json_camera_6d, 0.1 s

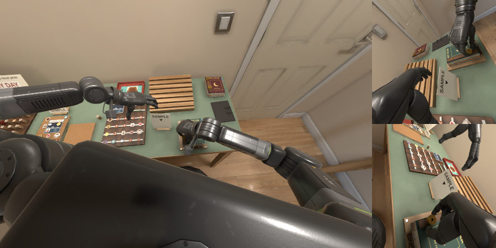R -8 65 634, 1 47 88, -78 -55 30, 16, tips 14 25 124, 15 68 126, 6 43 67, -10 40 59, -22 40 54. L -206 -54 600, 1 47 88, -87 43 -23, 96, tips 15 23 116, 22 -117 117, 4 -117 119, -13 -118 115, -28 -113 96. Base. Head 17 62. Camera 669, 0 -47 -88
{"right": {"position": [-0.008, 0.065, 0.634], "rotation": [-0.620, 0.696, -0.363, -0.784, -0.545, 0.295], "gripper": 0.016, "thumb": [0.014, 0.025, 0.124], "index": [0.015, 0.068, 0.126], "middle": [0.006, 0.043, 0.067], "ring": [-0.010, 0.040, 0.059], "little": [-0.022, 0.040, 0.054]}, "left": {"position": [-0.206, -0.054, 0.600], "rotation": [0.489, 0.768, -0.414, -0.872, 0.434, -0.226], "gripper": 0.096, "thumb": [0.015, 0.023, 0.116], "index": [0.022, -0.117, 0.117], "middle": [0.004, -0.117, 0.119], "ring": [-0.013, -0.118, 0.115], "little": [-0.028, -0.113, 0.096]}, "base": [0.000, 0.000, 0.000], "head": [0.295, 1.081]}

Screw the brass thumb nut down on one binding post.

{"right": {"position": [-0.009, 0.064, 0.633], "rotation": [-0.210, 0.864, -0.457, -0.978, -0.186, 0.097], "gripper": 0.021, "thumb": [0.015, 0.023, 0.124], "index": [0.015, 0.073, 0.125], "middle": [0.006, 0.043, 0.072], "ring": [-0.010, 0.040, 0.062], "little": [-0.021, 0.039, 0.057]}, "left": {"position": [-0.207, -0.054, 0.600], "rotation": [0.490, 0.767, -0.414, -0.872, 0.435, -0.225], "gripper": 0.096, "thumb": [0.015, 0.023, 0.116], "index": [0.021, -0.117, 0.117], "middle": [0.004, -0.118, 0.118], "ring": [-0.013, -0.118, 0.115], "little": [-0.028, -0.114, 0.095]}, "base": [0.000, 0.000, 0.000], "head": [0.295, 1.080]}
